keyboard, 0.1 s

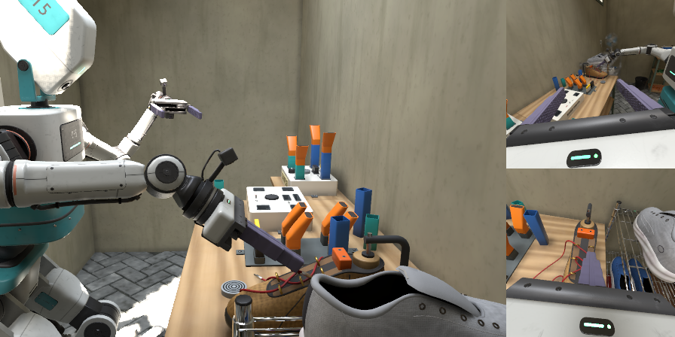R 72 292 576, 82 58 4, 5 0 -100, 0. L -257 108 1340, 49 15 -86, -86 -7 -50, 128. Base. Camera 431, 0 22 98, 100 -1 0

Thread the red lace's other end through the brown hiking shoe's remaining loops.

R> d1 r1 q1 l3
